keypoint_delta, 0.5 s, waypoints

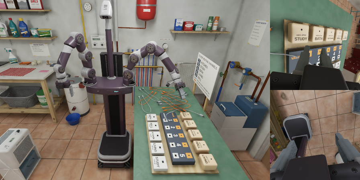R -557 628 1050, 0 100 0, -100 0 1, 94. L 390 626 1016, 27 73 -63, -8 -63 -77, 27. Base. Camera 823, 1 48 88, 100 -1 0

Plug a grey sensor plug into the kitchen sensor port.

R500500500 L548506526547483509500493486 B500500500
